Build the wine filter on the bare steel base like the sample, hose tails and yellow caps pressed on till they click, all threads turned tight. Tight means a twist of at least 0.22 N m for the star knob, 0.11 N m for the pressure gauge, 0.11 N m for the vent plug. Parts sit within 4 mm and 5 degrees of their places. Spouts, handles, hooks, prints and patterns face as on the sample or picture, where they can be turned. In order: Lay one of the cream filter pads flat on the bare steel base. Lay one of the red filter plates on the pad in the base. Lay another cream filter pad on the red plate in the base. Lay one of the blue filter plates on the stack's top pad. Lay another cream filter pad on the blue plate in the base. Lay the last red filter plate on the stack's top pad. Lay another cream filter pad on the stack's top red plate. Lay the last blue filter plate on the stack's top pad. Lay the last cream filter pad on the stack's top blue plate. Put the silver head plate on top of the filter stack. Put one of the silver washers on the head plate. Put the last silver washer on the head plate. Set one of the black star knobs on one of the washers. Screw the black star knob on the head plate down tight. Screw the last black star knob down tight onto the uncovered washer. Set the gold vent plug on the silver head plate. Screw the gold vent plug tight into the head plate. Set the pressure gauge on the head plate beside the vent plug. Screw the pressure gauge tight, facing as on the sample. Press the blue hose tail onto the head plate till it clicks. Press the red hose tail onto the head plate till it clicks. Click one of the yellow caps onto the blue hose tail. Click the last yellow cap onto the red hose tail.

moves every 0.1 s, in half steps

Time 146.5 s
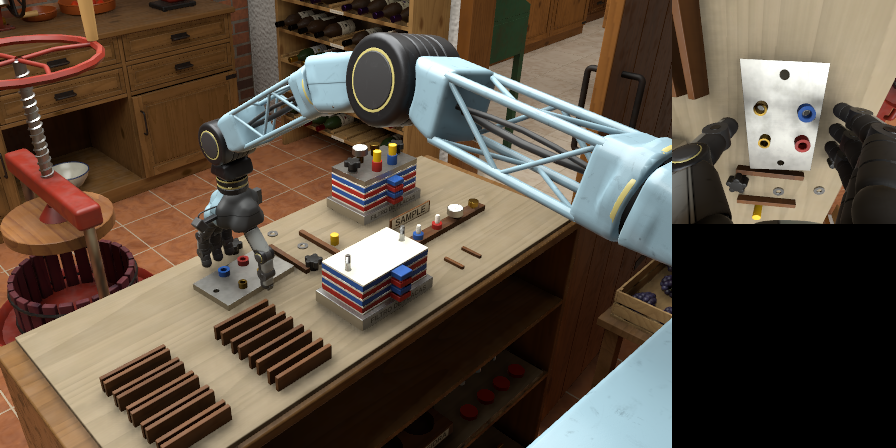C531 R448691528499600500426499567126t500425676i530573678m500574678r470573678e520571453

R500524500
R500518500
R500510500
hold
hold
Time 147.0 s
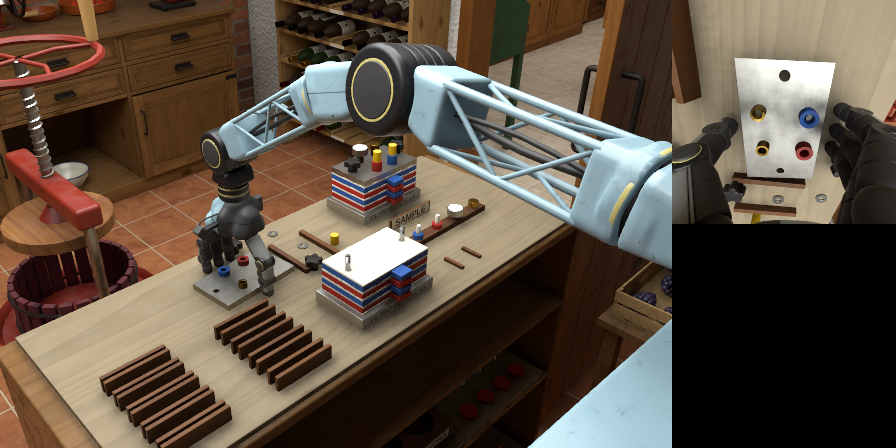C531 R448695528499600500426499567126t500425676i530573678m500574678r470573678e519575453

Rt500503500i500498500m500497500r500498500
Rt500506500i500495500m500494500r500494500
Rt500509500i500492500m500491500r500491500
Rt500511500i500489500m500489500r500489500
Ri500488500m500488500r500488500
Rt500495500i500488500m500494500r500494500
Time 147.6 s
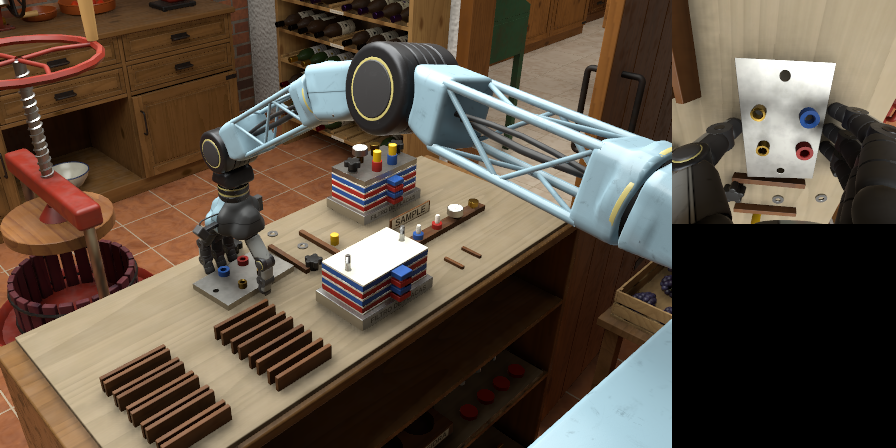C531 R448695528499600501426499567109t500432676i530566678m500564678r470565678e520574453

Ri500494500m500499500r500499500
Rt500505501i500497501m500495501r500495501
Rt500526501i500488501m500486501r500486501
Rt500544497i500479500m500477500r500477500
R502500500t500546495i500475499m500475499r500475499
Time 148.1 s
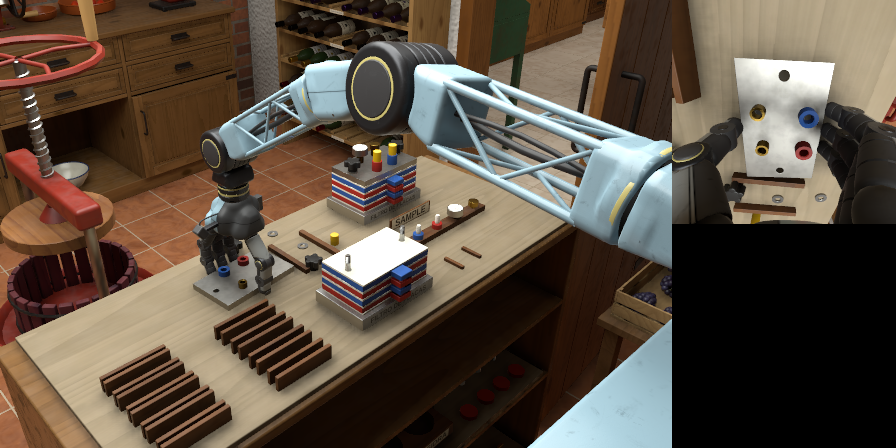C531 R447695528499600501426499567104t500433676i530560678m500560678r470560678e520574453

R502490500t500548493i500473498m500472498r500472498
R502474498
R500450500500506500500
R498432500500512500500t500546494r500473498
R500430500500524500500
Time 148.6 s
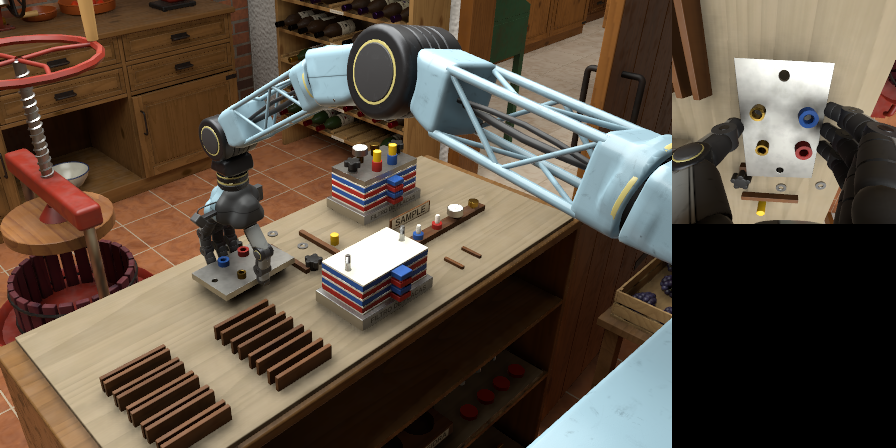C531 R448689528499600500428499569103t500433676i530559678m500559678r470560678e520567452

R500442500500532500500t500544495i500476498m500474498r500475498
R500450500500536500500
R498452498500538498500t500543495m500475498
R500454498500538498500t500542495
R504456498500536500500i500477498r500476498
